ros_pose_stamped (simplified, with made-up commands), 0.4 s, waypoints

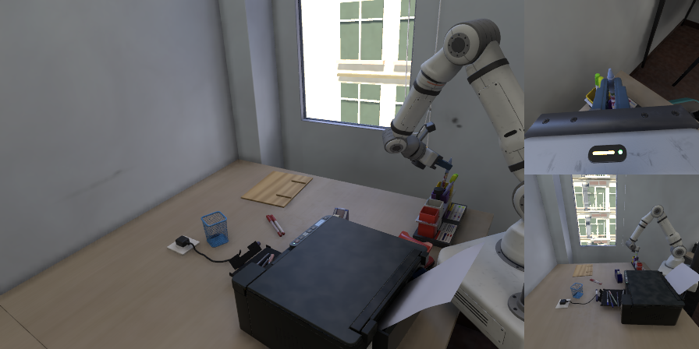R 470 -64 206, -9 -84 -53, -99 11 -1, 9. Base. Camera -523 786 785, 88 -19 -43, -26 -96 -9
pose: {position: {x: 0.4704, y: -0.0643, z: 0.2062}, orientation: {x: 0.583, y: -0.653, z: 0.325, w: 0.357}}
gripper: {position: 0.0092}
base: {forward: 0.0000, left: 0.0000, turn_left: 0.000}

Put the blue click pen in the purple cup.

pose: {position: {x: 0.4716, y: -0.0600, z: 0.1579}, orientation: {x: 0.584, y: -0.653, z: 0.325, w: 0.356}}
gripper: {position: 0.0072}
base: {forward: 0.0000, left: 0.0001, turn_left: -0.001}
